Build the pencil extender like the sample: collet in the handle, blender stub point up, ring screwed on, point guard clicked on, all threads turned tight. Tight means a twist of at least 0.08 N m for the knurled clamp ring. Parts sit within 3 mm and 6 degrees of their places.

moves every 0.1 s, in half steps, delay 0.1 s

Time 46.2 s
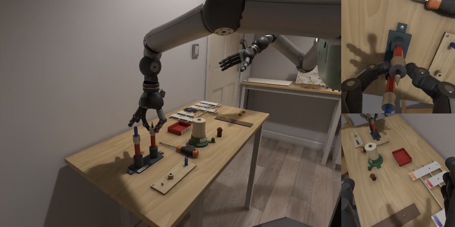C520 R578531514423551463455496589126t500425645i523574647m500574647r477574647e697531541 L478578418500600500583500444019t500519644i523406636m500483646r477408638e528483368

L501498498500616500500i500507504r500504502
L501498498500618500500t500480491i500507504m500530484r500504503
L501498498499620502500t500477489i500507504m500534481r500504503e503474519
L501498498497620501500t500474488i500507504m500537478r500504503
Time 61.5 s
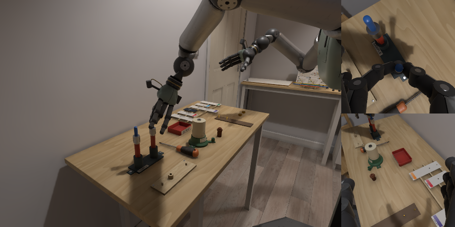C520 R578531514423551463455496589126t500425645i523574647m500574647r477574647e697531541 L479570418452586484474503596007t500514645i523419644m500489647r477421645e530470368

L499504497505504481500t500501500
L497502497508506475500t500501500m500500499
L496502494507506471500t500503500m500498500
L497502497508506469500t500508500i500493496m500491500r500492496
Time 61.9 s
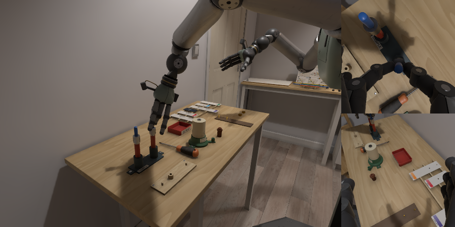C520 R578531514423551463455496589126t500425645i523574647m500574647r477574647e697531541 L479571417463592488477504597010t500516645i523418644m500488647r477421645e530470365

L497502497511508468500t500512500i500489493m500488500r500486492
L497502497511508468500t500512500i500489493m500487500r500483489
L497502497511506468500t500512500i500490493m500488500r500484489
L499510497509506471500t500507500i500490493r500488491
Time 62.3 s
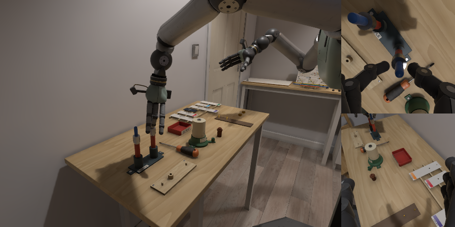C520 R578531514423551463455496589126t500425645i523574647m500574647r477574647e697531541 L478572417487599496483502599029t500525645i523409639m500478647r477410639e529473365

L499536497507504483500i500492493
L501566498i500494495r500497497
L501572498r500498498
L501560498
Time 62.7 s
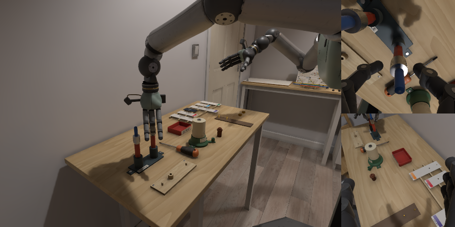C520 R578531514423551463455496589126t500425645i523574647m500574647r477574647e698531541 L478580417501600500486500599044t500532645i523401633m500470647r477399631e528479369

L503546499r500496497
L503536499
L503532499i500499499r500498498
L503532497
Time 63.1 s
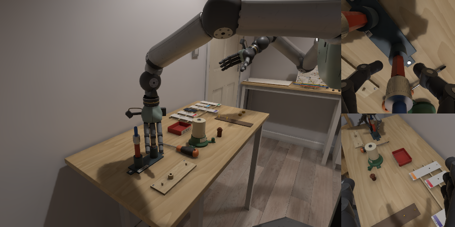C520 R578531514423551463455496589126t500425645i523574647m500574647r477574647e698531541 L478591417500600500486500599044t500532645i523398630m500470647r477398630e528486371

L504542495
L503552493e500542511
L504552491
hold
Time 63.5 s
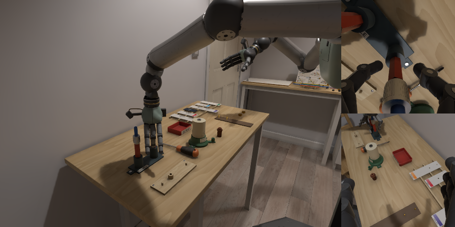C520 R580531514422551463455496589126t500425645i523574647m500574647r477574647e697531541 L478591419499600501486498599044t500532645i523398630m500470647r477397629e528488372

hold
hold
L506534490
L506510490
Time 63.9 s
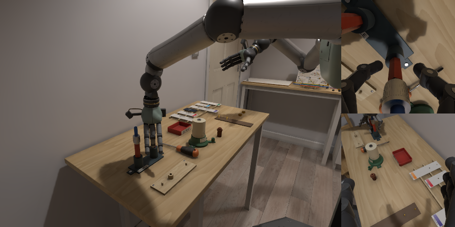C520 R579531514422551463455496589126t500425645i523574647m500574647r477574647e697531541 L477591418499600501486498599044t500532645i523399630m500470647r477397629e528488372

L506470491
L507428494497500501500
L514400497497500512500
L526398499498500523500
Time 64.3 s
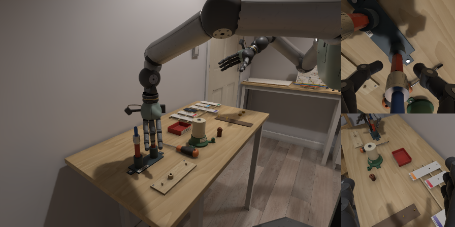C520 R577531515423552463455496589126t500425645i523574647m500574647r477574647e697531541 L477585418500600500486500599044t500532645i523399630m500470647r477397629e528483369

L536410501495500530500
L542424503493500534500
L546440507495500535500
L553452508495500535500
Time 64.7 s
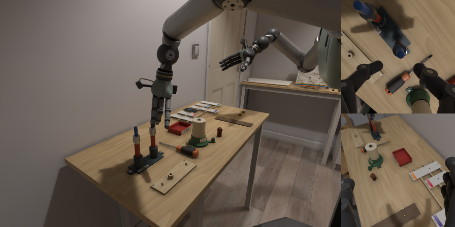C520 R579531514423551463455496589126t500425645i523574647m500574647r477574647e698531541 L484565418478598497486500599044t500532645i523399630m500470647r477397629e530471358

L557454507493500534500e512458509
L557456507494500532500e516442530
L547466506497500525500e518442537
L531478503498500516500e515454534
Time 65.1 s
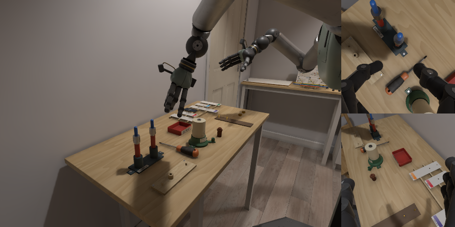C520 R578531514423551463455496589126t500425645i523574647m500574647r477574647e697531541 L496554420452588494486500599044t500532645i523399630m500470647r477397629e534458360

L515490500e508476523
L503498497499500502500
hold
L501500498
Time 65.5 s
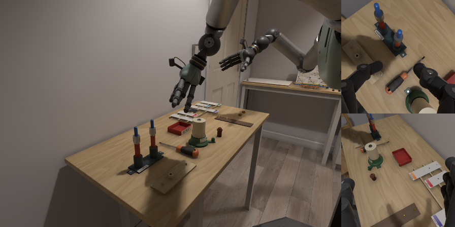C520 R578531514423551463455496589126t500425645i523574647m500574647r477574647e697531541 L499552420447585493486500599044t500532645i523399630m500470647r477397629e535454362

hold
hold
hold
L503500497
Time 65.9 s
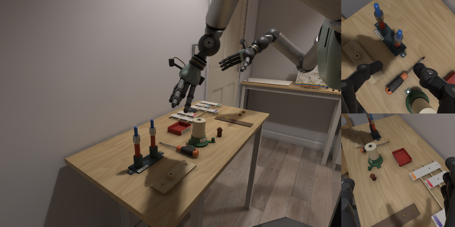C520 R578531514423551463455496589126t500425645i523574647m500574647r477574647e697531541 L499552420447585493486500599044t500532645i523399630m500470647r477397629e535454362

hold
hold
hold
hold
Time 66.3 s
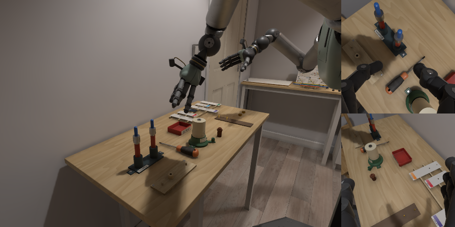C520 R578531514423551463455496589126t500425645i523574647m500574647r477574647e697531541 L499552420448585493486500599044t500532645i523399630m500470647r477397629e535454362

hold
hold
hold
hold
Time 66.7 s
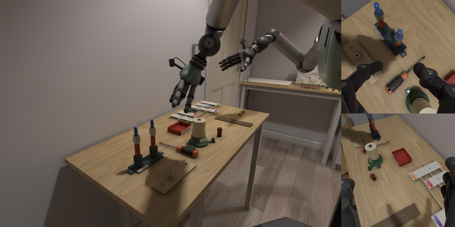C520 R578531514423551463455496589126t500425645i523574647m500574647r477574647e697531541 L499552420448585493486500599044t500532645i523399630m500470647r477397629e535454362

hold
hold
hold
hold
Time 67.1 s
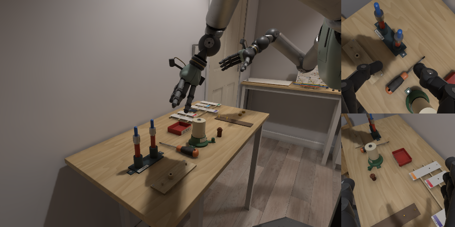C520 R578531514423551463455496589126t500425645i523574647m500574647r477574647e697531541 L499552420448585493486500599044t500532645i523399630m500470647r477397629e535454362

done
